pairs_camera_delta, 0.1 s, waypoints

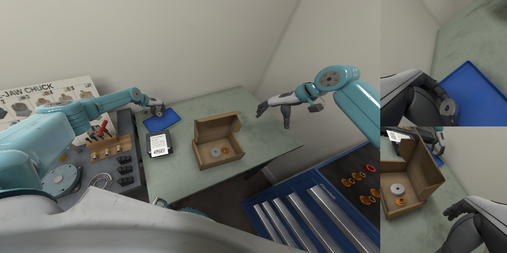R 342 -27 530, 14 73 67, -64 -45 62, 96, tips 15 -10 124, 21 104 125, 4 103 125. L -192 -79 790, 0 61 79, -70 57 -44, 28, tips 15 -24 124, 21 -68 126, 4 -66 125. Base. Head 14 52. Camera 616, 0 -62 -79

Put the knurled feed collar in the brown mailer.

R: position x=+0 y=+1 z=+0 grip=-1 thumb thumb_x=+0 thumb_y=+0 thumb_z=+0 index index_x=+0 index_y=+1 index_z=+0 middle middle_x=+0 middle_y=+0 middle_z=+0 | L: position x=+0 y=-24 z=-30 rotation rx=+0.0 ry=+0.0 rz=-0.1 grip=-15 thumb thumb_x=+2 thumb_y=-22 thumb_z=-6 index index_x=+0 index_y=+16 index_z=-5 middle middle_x=+1 middle_y=+6 middle_z=-2 | base forward=+0 left=+0 turn_left=+0.0 | head pan=-0.1 tilt=+0.0
